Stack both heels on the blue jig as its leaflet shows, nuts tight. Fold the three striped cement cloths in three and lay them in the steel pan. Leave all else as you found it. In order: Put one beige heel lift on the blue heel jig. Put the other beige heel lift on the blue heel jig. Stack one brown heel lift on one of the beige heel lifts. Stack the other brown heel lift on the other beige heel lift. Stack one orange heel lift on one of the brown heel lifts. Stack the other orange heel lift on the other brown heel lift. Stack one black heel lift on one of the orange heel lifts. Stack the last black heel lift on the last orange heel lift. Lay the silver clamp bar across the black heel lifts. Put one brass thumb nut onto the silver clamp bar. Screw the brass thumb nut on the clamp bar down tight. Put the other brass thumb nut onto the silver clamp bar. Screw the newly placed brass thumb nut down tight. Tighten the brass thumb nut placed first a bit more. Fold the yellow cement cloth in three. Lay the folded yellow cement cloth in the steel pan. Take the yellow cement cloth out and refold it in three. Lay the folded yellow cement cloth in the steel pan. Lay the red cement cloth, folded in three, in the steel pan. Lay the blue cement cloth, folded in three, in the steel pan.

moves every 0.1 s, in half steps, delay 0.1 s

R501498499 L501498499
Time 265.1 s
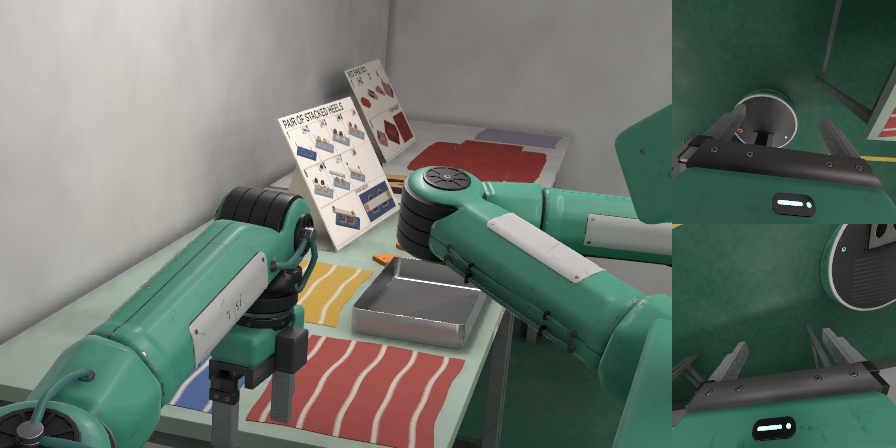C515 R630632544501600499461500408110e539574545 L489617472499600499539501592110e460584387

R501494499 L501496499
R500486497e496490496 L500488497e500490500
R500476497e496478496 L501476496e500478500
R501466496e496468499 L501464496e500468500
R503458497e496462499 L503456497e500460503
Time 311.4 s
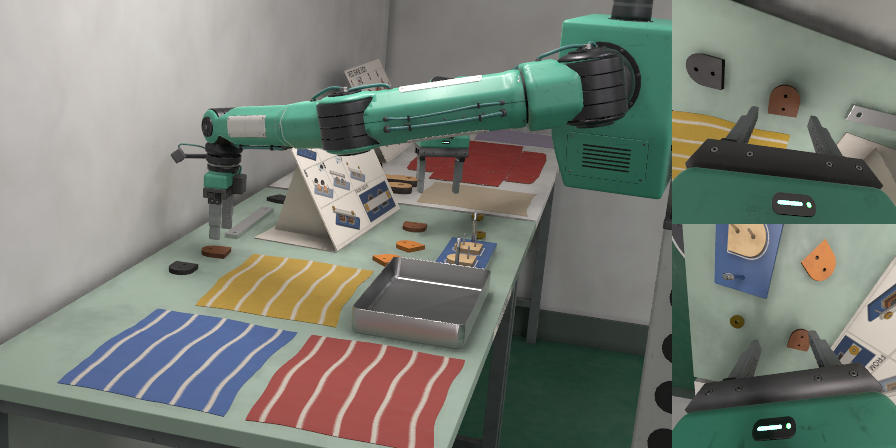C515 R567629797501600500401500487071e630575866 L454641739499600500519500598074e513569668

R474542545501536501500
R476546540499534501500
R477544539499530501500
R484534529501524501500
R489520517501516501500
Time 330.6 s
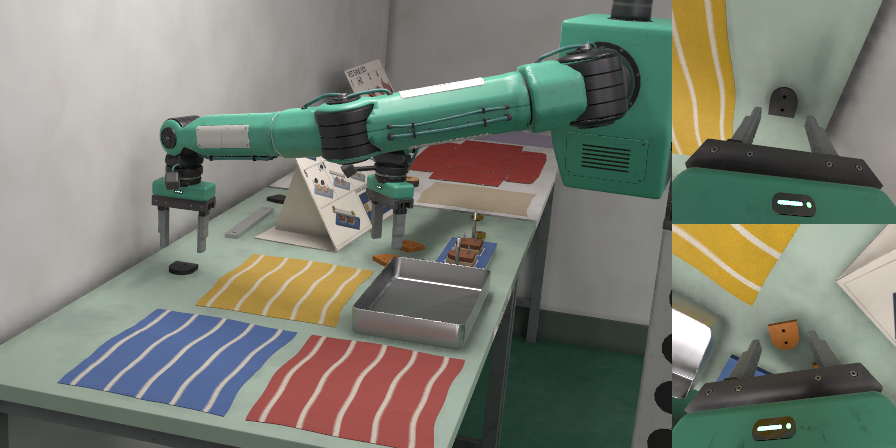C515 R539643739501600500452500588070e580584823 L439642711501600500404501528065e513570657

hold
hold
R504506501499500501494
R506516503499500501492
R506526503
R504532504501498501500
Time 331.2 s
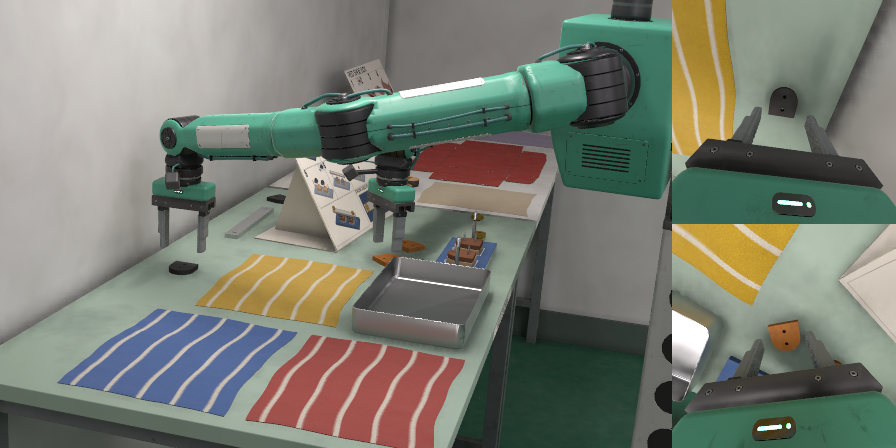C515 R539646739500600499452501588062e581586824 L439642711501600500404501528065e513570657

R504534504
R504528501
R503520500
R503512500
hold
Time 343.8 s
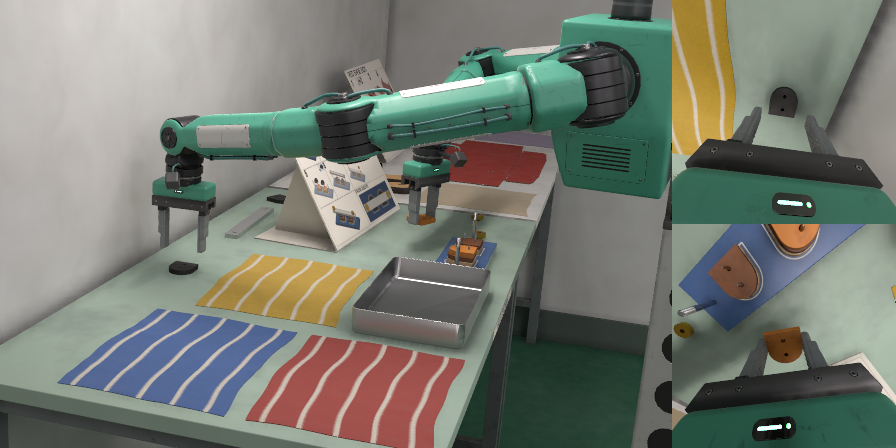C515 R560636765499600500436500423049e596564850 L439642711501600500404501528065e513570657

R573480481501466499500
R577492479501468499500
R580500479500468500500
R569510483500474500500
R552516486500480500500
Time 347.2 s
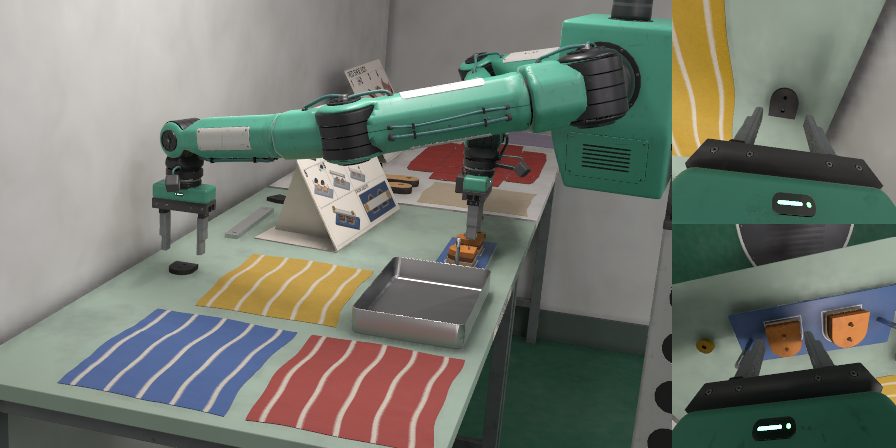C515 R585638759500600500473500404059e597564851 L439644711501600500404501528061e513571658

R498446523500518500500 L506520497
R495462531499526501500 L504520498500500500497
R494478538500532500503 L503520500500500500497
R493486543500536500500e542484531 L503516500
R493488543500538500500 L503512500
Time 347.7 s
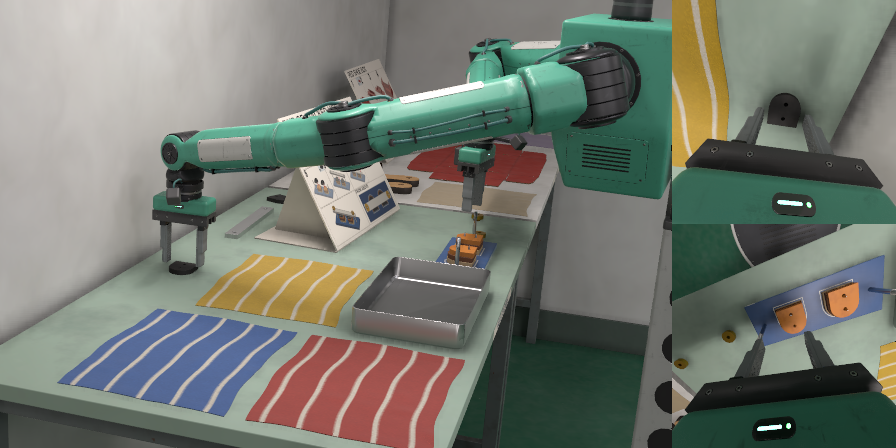C515 R584627767500600499452500412062e605558858 L439650711500600500404500527058e514574659

R495488540500536500500 L503508500
R494488541500536500500 L504504498
R494486541500536500500 L504500498
R494486541500538500500
R493486543501538501500
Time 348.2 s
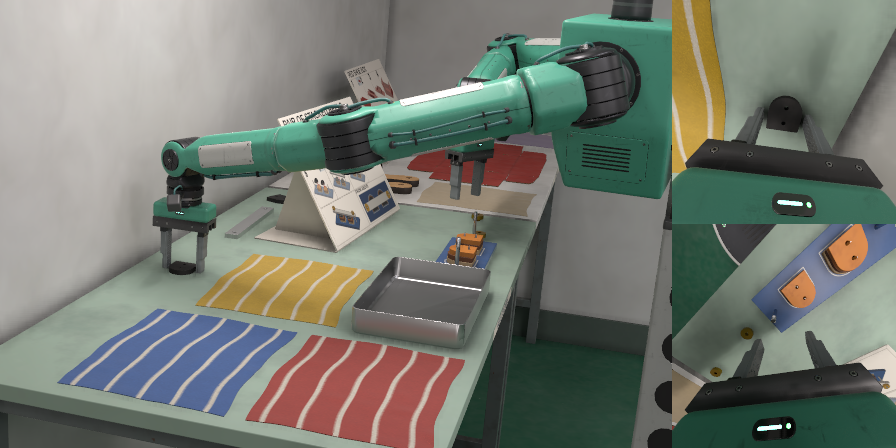C515 R582624777500600499428499431062e615556864 L439652711500600500404500527058e514574659

R493488543501536501503
R494488541500536500500
R494488541500536500500
R494486541500536500500
R494486541500538500500e534488510
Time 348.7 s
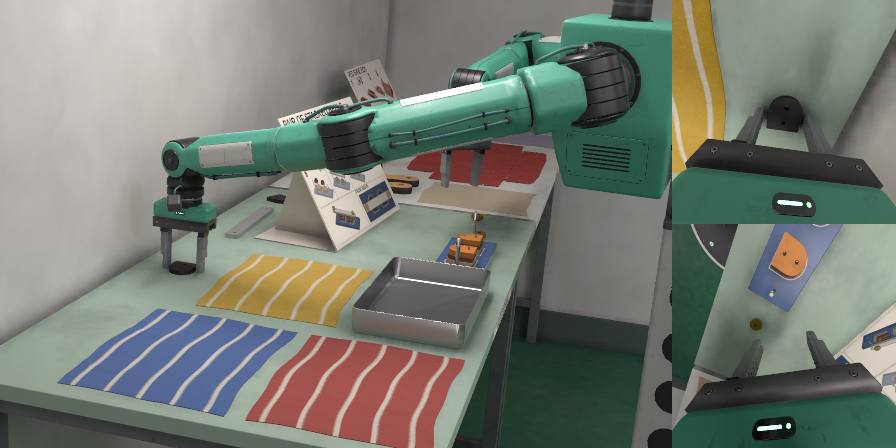C515 R579621790499600500407499463065e629554869 L439652711500600500404500527058e514574659

R494486541500538500500e534488510
R493488540500536500500e531490510
R494488541500536500500
R493486540500536500500
R493486540500536500500
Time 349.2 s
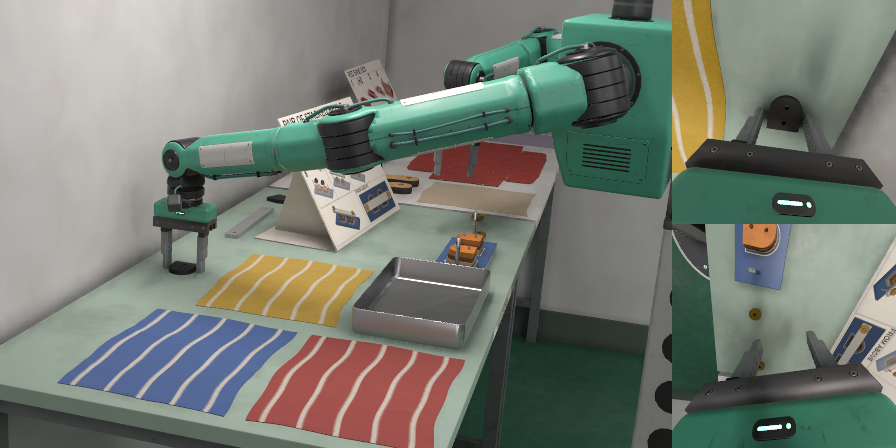C515 R577618801500600500400500497065e638551872 L439652711500600500404500527058e514575659

R494488541500536500503
R494486541500536500500
R495486540500536500500
R494486541500538500500
R493486540500536500500
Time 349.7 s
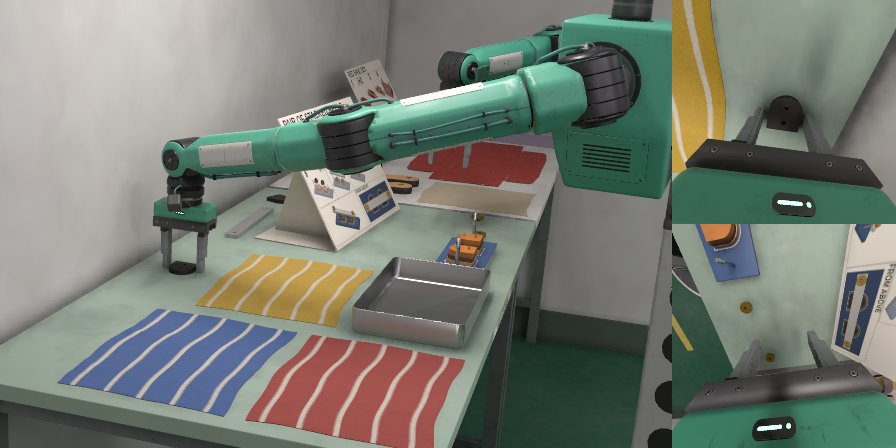C515 R575615811500600500404500527068e645550873 L439652711500600500404500527058e514575659

R494488538500534500500
R495488534501532501500
R496490524501524501500
R498492517500514500500
R499496507500506500500
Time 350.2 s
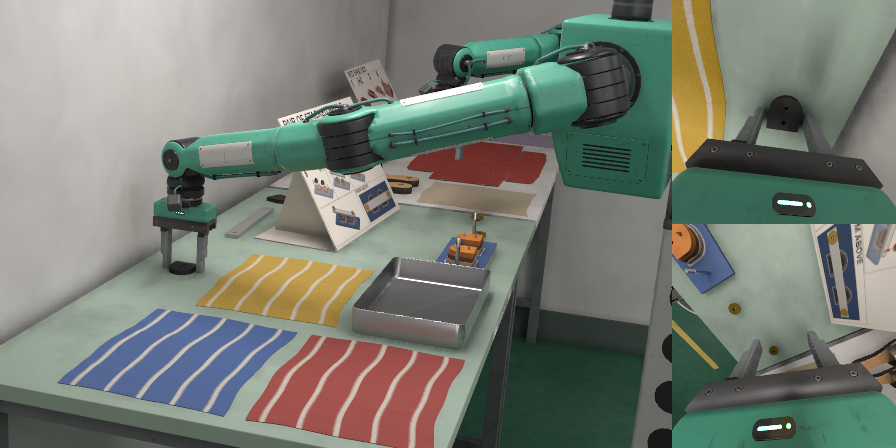C515 R573612821499600500417500556068e651550874 L439652711500600500404500527058e514575659

hold
hold
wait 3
R501498496
hold
hold
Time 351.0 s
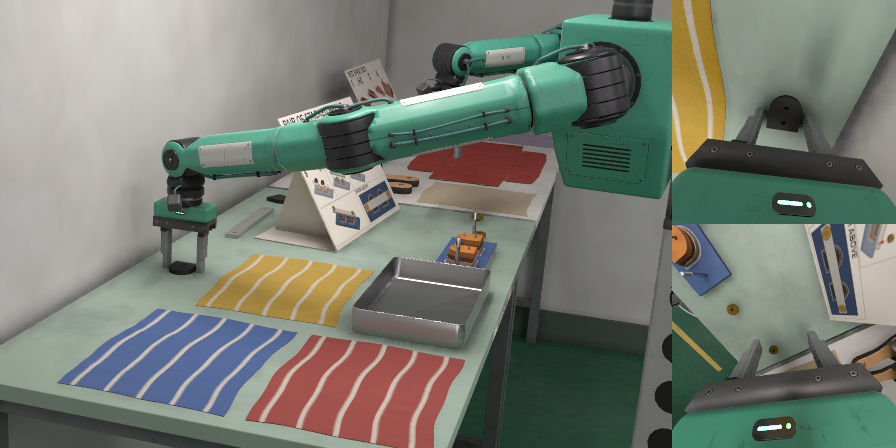C515 R573612821499600500418500557068e650550874 L439652711500600500404500527058e514575659

hold
L501498499500500500473
hold
hold
hold
hold
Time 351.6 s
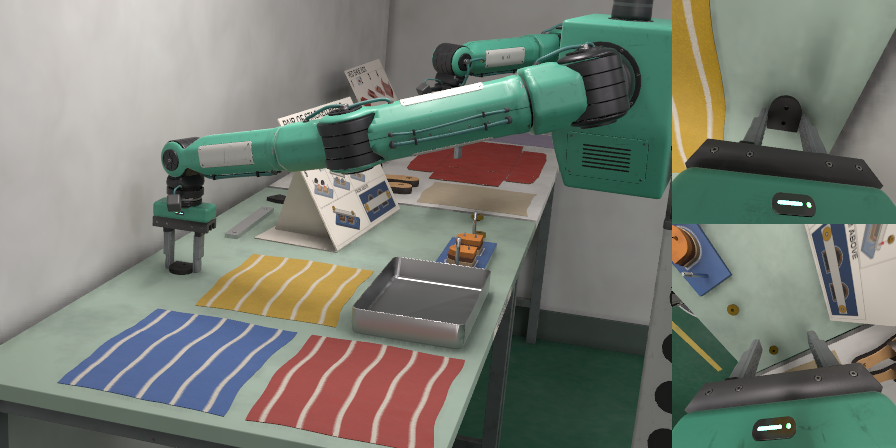C515 R573612821499600500418500557068e650550874 L439652711500600500404500527045e514575660

hold
hold
hold
L503498497
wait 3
L503486497
L504472498
L507454498500502500500
L516442501500506500500
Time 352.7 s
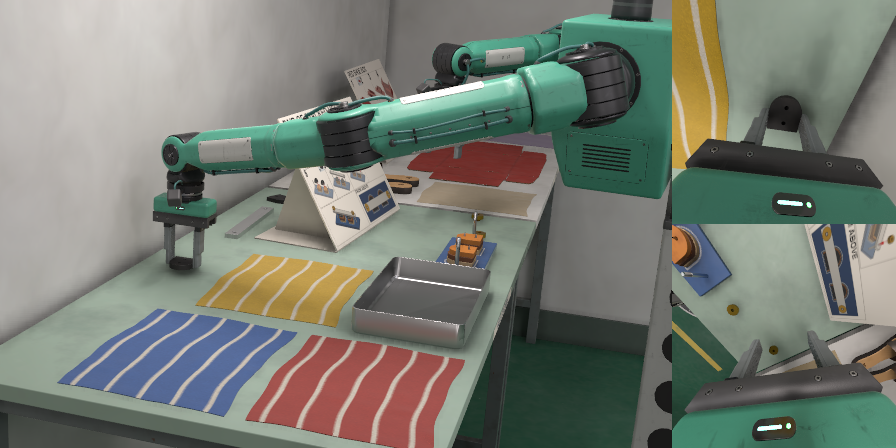C515 R573612821499600500418500557068e650550874 L440647711500600500404500527044e514572657

L535438500500512500500
L560446504501518499500
L581454505501526499500
L596462506501532499500
L603464507499534499500
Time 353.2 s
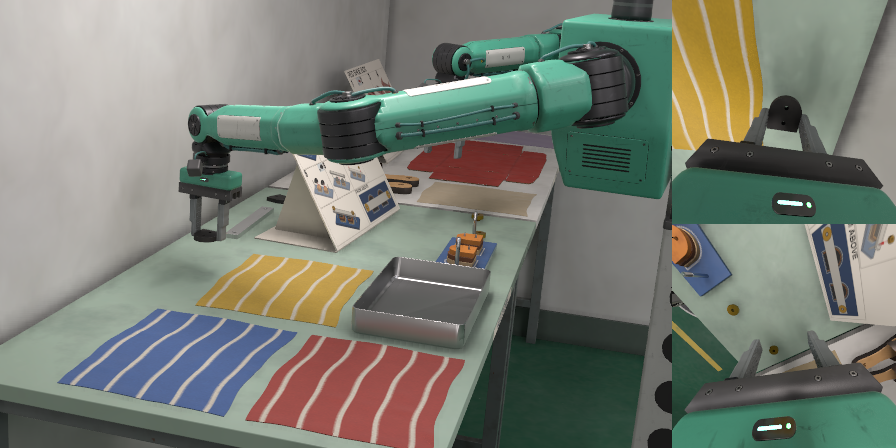C515 R573612821499600500418500557068e650550874 L453635712499600500410499543044e514567643

L602466509499534499500
L604470513500534497500
L602474517500534497500
L601482524500534497500
L600490531501532499500
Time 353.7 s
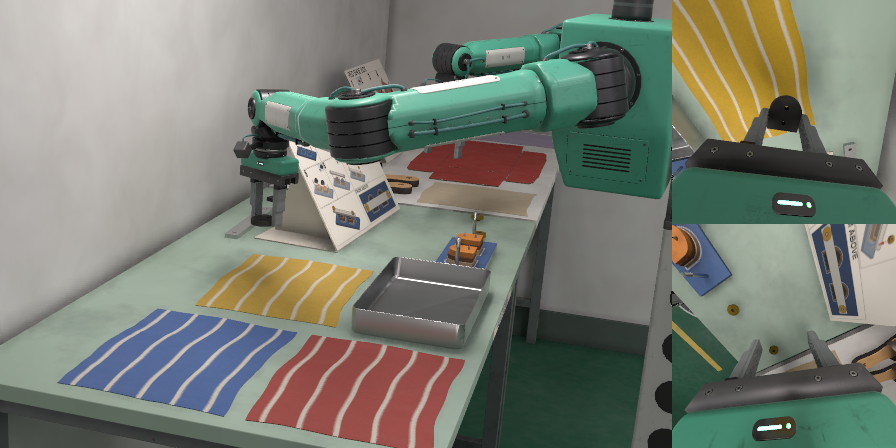C515 R573612821499600500418500557068e650550874 L480627715499600500427500568044e516564630

L601496538500532500500
L602498541500530500500
L603498542499530499500
L602498541500530497500
L599500541501530499500
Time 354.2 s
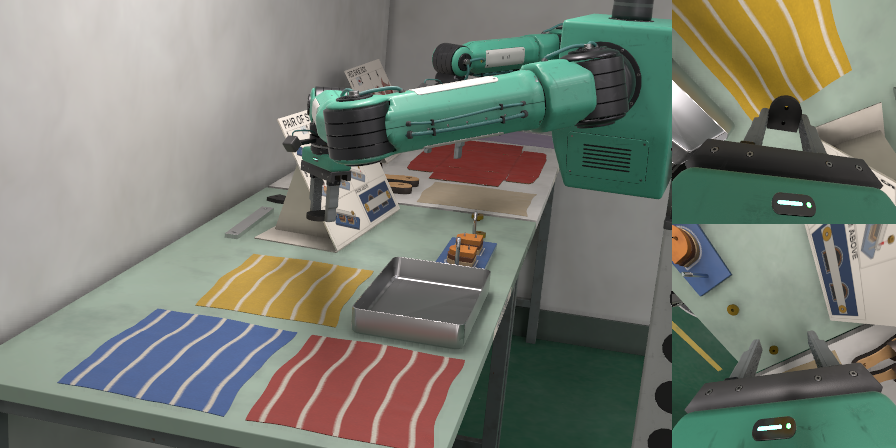C515 R573612821499600500418500557068e650550874 L507626726499600500450500586044e516565632

L599500541500530500500
L602498541500530500500
L602498541500530500500
L600500540500530497500e492506564
Re493494499 L599500541500530497500
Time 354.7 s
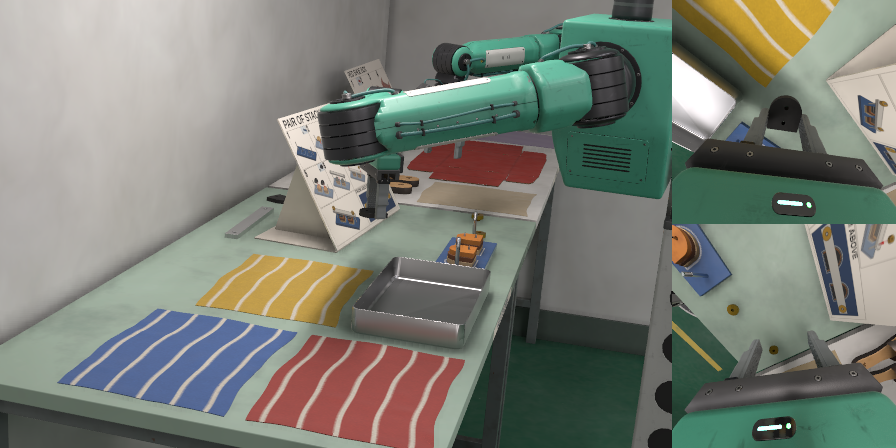C515 R573612821499600500418500557068e650550874 L534626737499600500476500597044e514568644

L599498541500530500500
L600498540500530500500
L599498538500528500500
L599498538501528499500
L600498540501530499500
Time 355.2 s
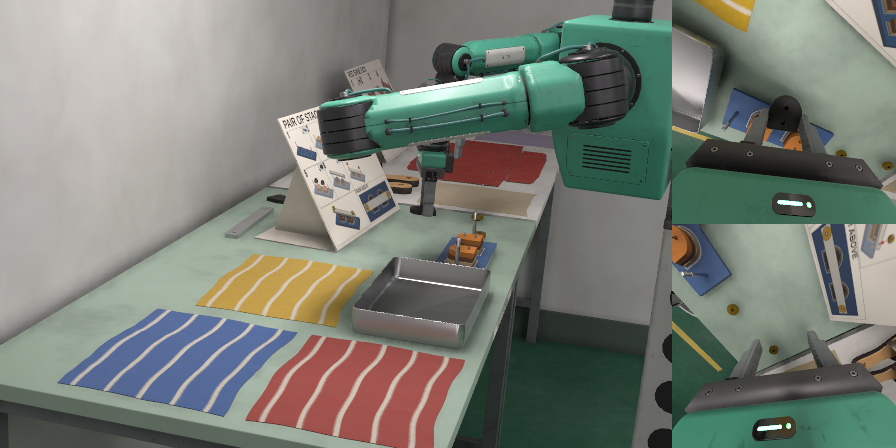C515 R573612822499600500418500557068e650549874 L560626748500600500503500600044e513571665

L597500540500530500500
L590504536500528500500
L574510529500522500500
L551520518501514499500
L530530509501508499500
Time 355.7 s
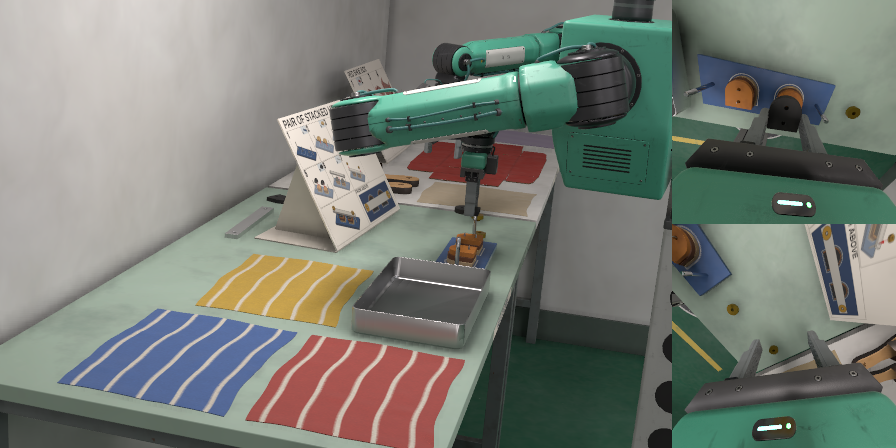C515 R573612822499600500418500557068e650549874 L584629758500600500527500596044e520575691

L513536501
L504536498
L500528497
L500518497
L501508499
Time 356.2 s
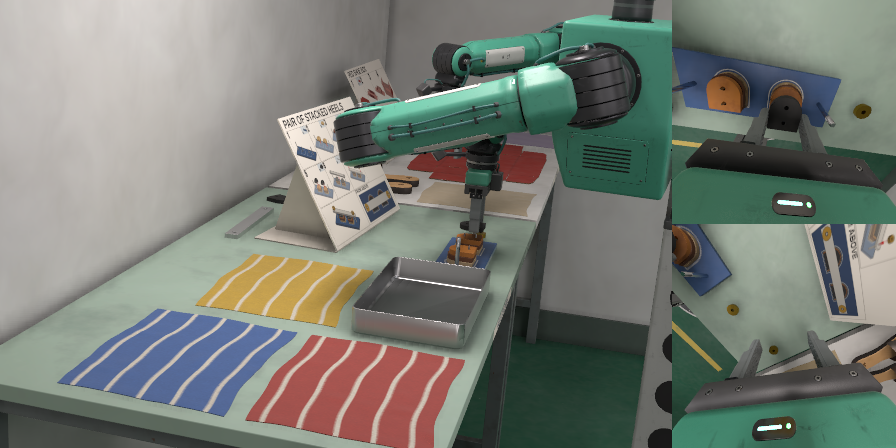C515 R573612821499600500418500557068e650549874 L585637758500600500529500596044e521579691

hold
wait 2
L500498497
L499500499
hold
L499502499
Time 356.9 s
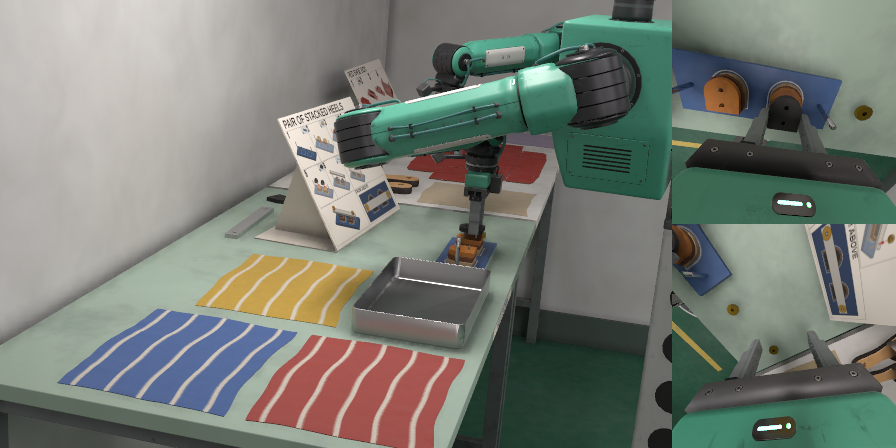C515 R573612822499600500418500557068e650549874 L585638759500600500529500596044e521579691

L499506499501500501500
L499508499
L501508499
L501508499
L501506499
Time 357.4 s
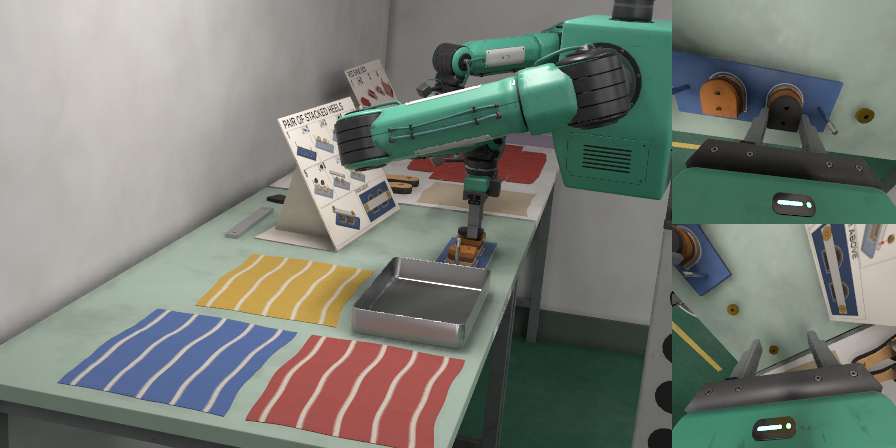C515 R573612822499600500418500557068e650549874 L584640759500600500529500596044e521580691

L500504497
hold
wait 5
L499500499
hold
L500498497
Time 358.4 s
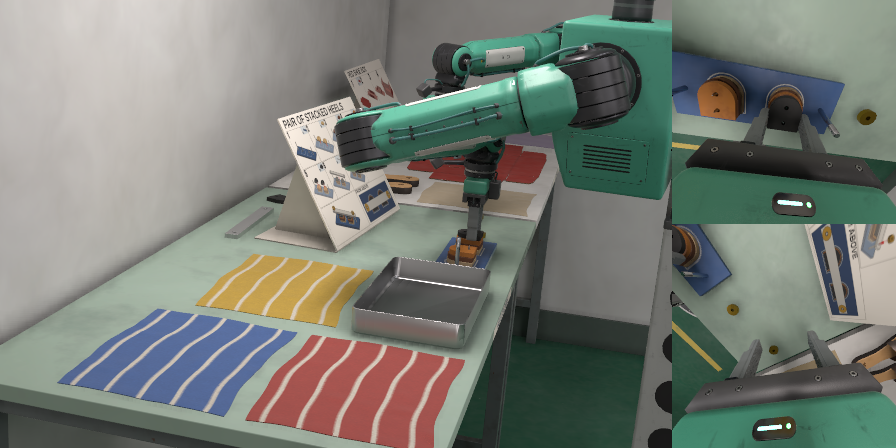C515 R573612821499600500418499557068e650549874 L584641759500600500529500596044e522581691

hold
L500498497500500500512
hold
hold
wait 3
L501492499
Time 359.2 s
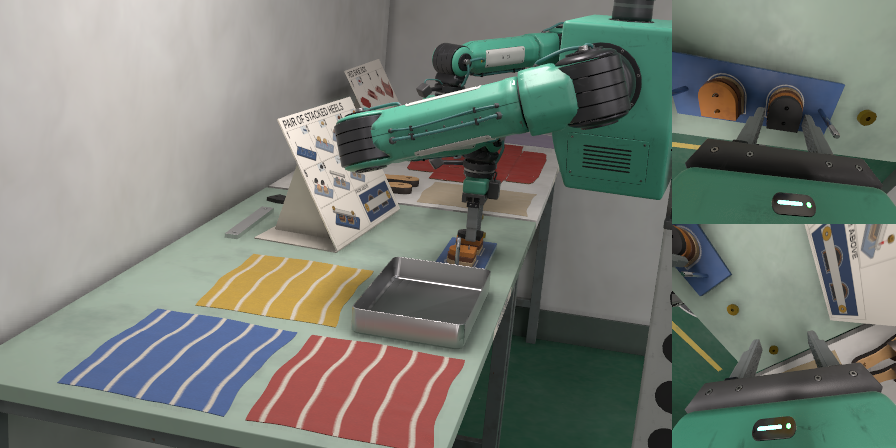C515 R573612822499600500418500557068e650549874 L584641759500600500529500596056e521581691

L501480499
L500460497
L496444496500498500500
L487442490500492497500
L478448482500486494500
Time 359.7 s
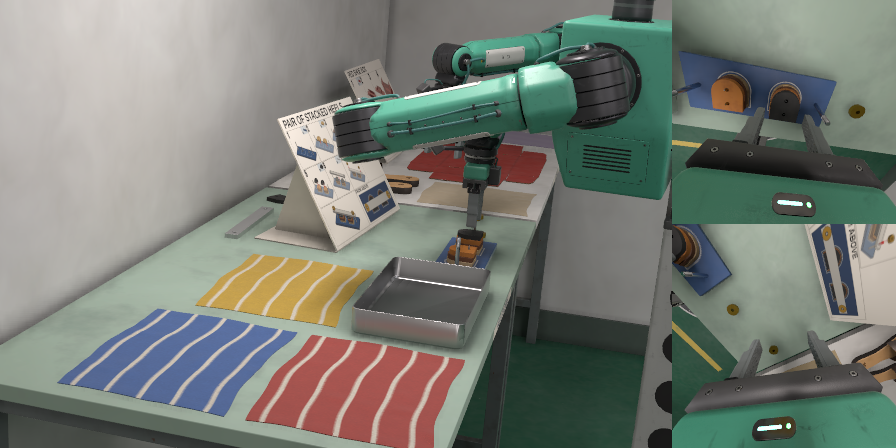C515 R573612822499600500418500557068e650549874 L583632759500600500528500596056e520577691

L468464475501478493500
L460480470500472492500
L455490466501468490500
L454494464501466490500
L452496463500466489500
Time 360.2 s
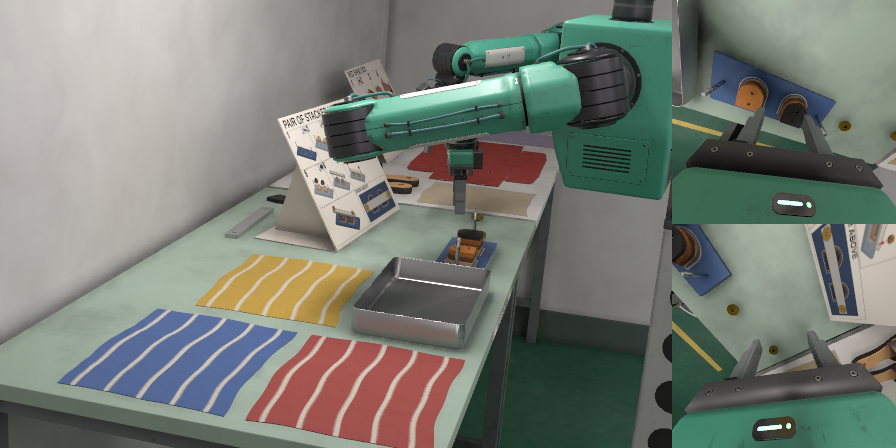C515 R573612821499600500418500557068e650549874 L572625751508600502500498600056e515574673

L454494464500466489500
L452494466500466489500
L452494466501466490500
L452496466501466490500
L451498467504466490497
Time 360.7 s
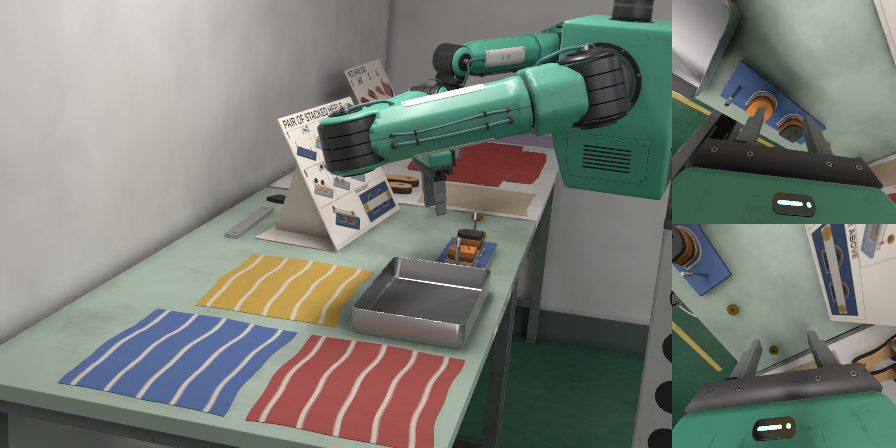C515 R573612822499600500418500557068e650549874 L560624743516598506472499596056e514575657

L447502469507466490497
L444502472508468491500
L444504475508468491500
L443506476508466491500
L441506475510466493500
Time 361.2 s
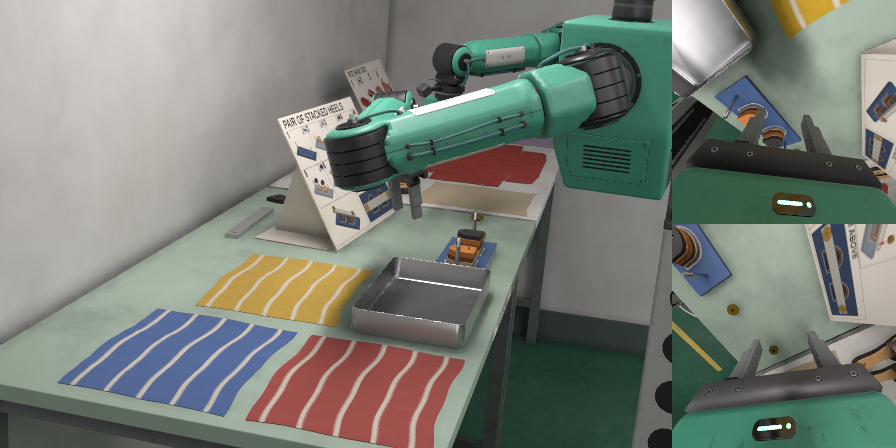C515 R573612821499600500418500557068e650549874 L545625736522596518444497583053e517576636

L441506475510466493500
L441506475511468491500
L443506476511468491497
L440504476511466491497
L440504476510466493500
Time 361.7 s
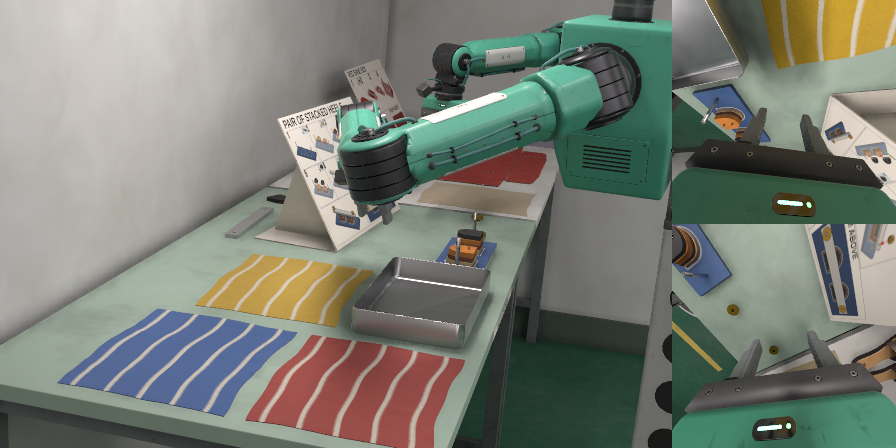C515 R573612821499600500418500557068e650549874 L528627729522591535419497558050e525577617

L438504475510466493500
L443506476510468493500
L444506477510470493500
L450504480510472493500
L461502483507478496500
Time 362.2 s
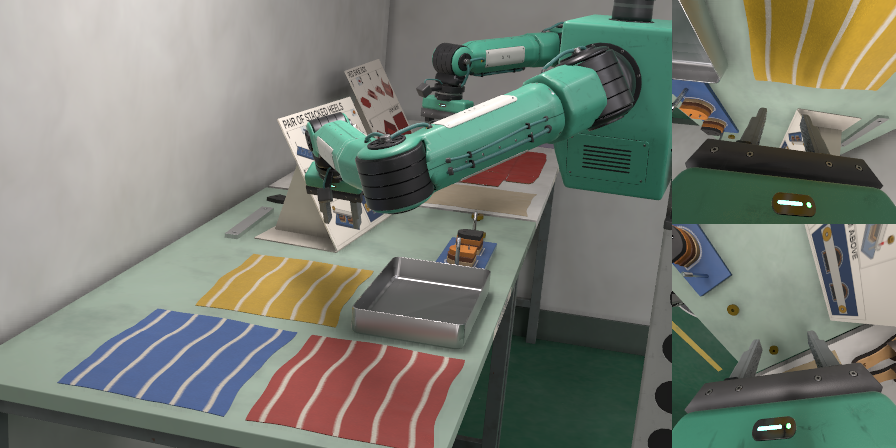C515 R573612821499600500418500557068e650549874 L512628724516586549405499532050e530577608

L476500488504486498500
L491500495
L499500499500498500500
hold
hold
hold
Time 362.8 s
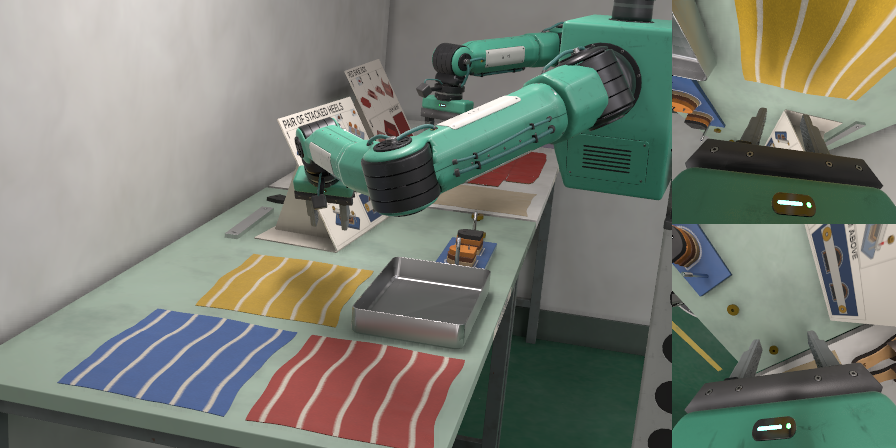C515 R573612821499600500418499557068e650549874 L509629722514585551403500526050e531577606

hold
L503498500
hold
L503498500
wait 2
R501496499e497498500 L503496500e499494501
R501488499e497490500 L501488499e499486501
R503476500e497478500 L501476499e499476501
R503464500e497466500 L501464499e500468503
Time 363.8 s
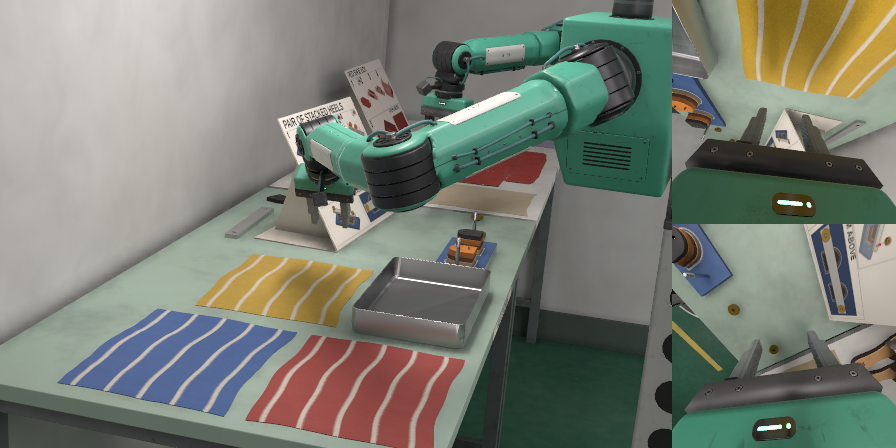C515 R573611821499600500418499557068e650548874 L509627722514585551403500526050e531576606

R501454499e496458499 L503454500e500460503
R501446499e496452499 L503446500e497454503
R501448499e497456500 L501446499e497456503
R503450500e497458500 L501450499e499458501
R503454500e497458500 L503454500e499458501
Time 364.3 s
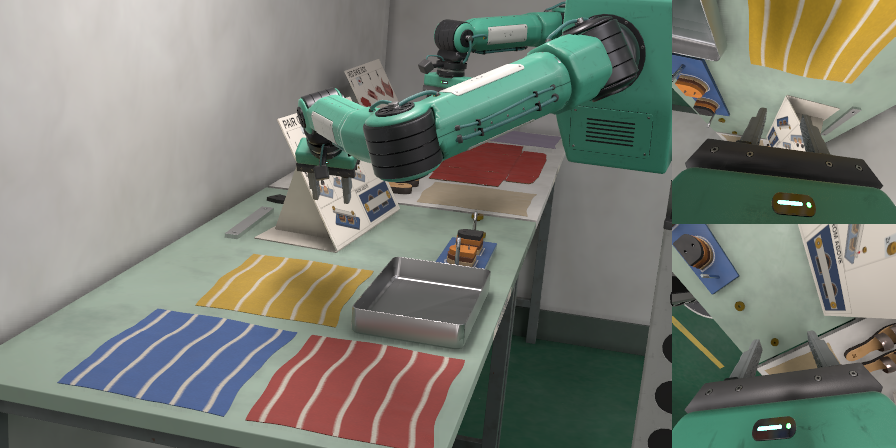C515 R573598821499600500418500557068e650537874 L509614722513585551403500526050e531565606

R501458499e496458499 L501458499e497458503
R501464499e494462500 L501464499e500464503
R501456499e496460499 L501458499e500462503
R501454499e496456499 L503454500e499456501
R504454498e496456499 L503454500e497456503
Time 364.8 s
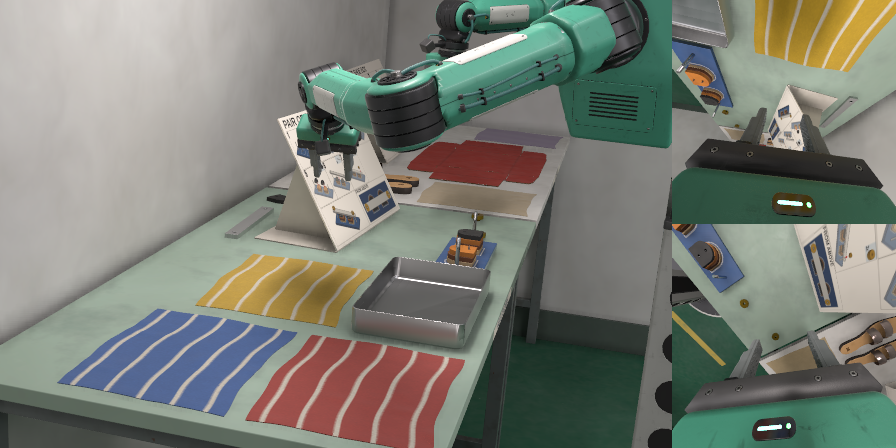C515 R573586821499600500418499557068e650526874 L509603722514585551403500526050e531553606

R503456500e496460499 L501456499e499460501
R501460499e496462499 L501460499e500462503
R501458499e494458500 L501458499e500460503
R501452499e496454499 L503452500e497456503
R501456499e496458499 L503456500e497460503
